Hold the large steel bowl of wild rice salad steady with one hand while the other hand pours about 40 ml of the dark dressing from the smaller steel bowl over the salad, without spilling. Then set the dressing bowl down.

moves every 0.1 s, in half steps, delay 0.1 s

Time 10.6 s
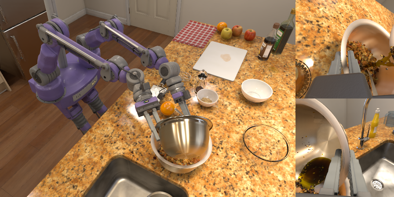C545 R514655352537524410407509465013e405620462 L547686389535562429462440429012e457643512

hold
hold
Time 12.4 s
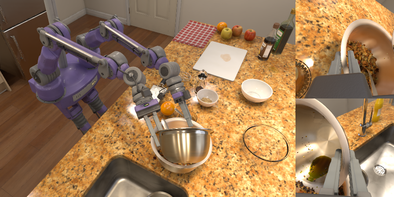C545 R514658347536546419407518468013e406622459 L547686389535562429462440429012e457643512

R480500514533500499500
R466494534533500499500
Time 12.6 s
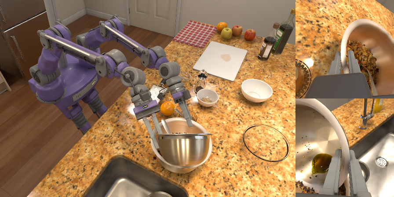C545 R513658347536556426407522471013e407623456 L547686389535562429462440429012e457643512

R458492543534500498500
R453494544534502498500
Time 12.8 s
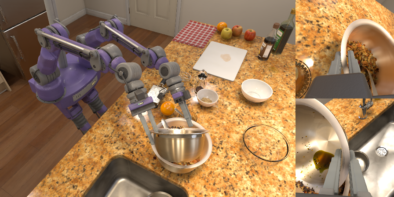C545 R509658351537565434407525474013e405622457 L547686389535562429462440429012e457643512

R455498545536502499500
R454498548536500499500
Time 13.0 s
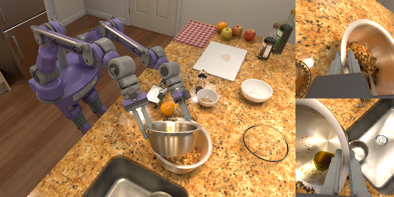C545 R503657356537574443407529478013e402620458 L547686389535562429462440429012e457643511

R451498548534500498500
R448500551533500499500
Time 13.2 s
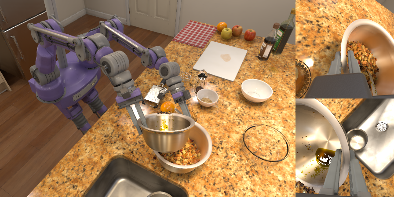C545 R498657362537581454407532482013e399618459 L547686389535562429462440429012e457643512

R445500553534500500500
R444502557536500499500
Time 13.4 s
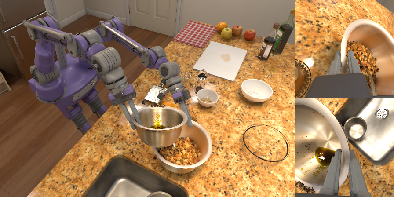C545 R492657367537586465407534485013e396616460 L547686389535561429462440429012e457643512

R439508561536502499500
R433512563534502500500
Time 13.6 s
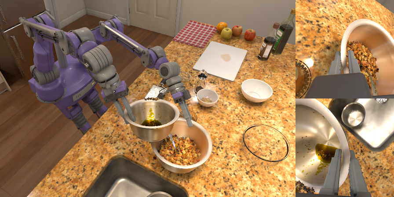C545 R486658374537590477407536490013e393614462 L547686389535562429462440429012e457643511

R428518567531500500500
R424526568528500500500
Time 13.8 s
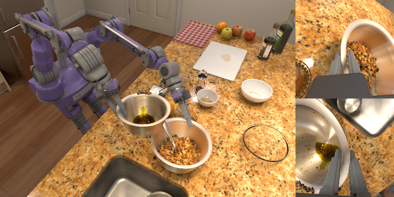C545 R479659381537592488407537495013e389612465 L547686389535561429462440429012e457643512

R424536565518502500500
R428546560511502501500
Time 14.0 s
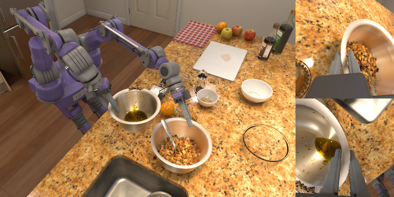C545 R470662389537593497407537498013e383609470 L547686389535562429462440429012e457643511

R435560554
R443570544
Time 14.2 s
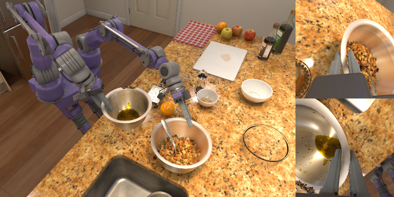C545 R463668395537593500407537500013e378607476 L547686389535561429462440429012e457643511

R453580537
R463584528
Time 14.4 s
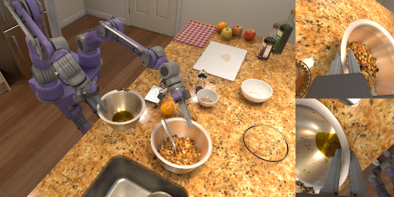C545 R457677400537593500407537500013e373606482 L547686389535561429462440429012e457643511

R476580518
R486570511
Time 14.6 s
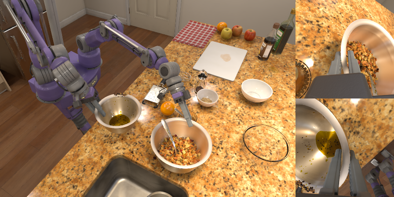C545 R453686403537593500407537500013e371606485 L547686389535561429462440429012e457643511

R494552505
R498534501
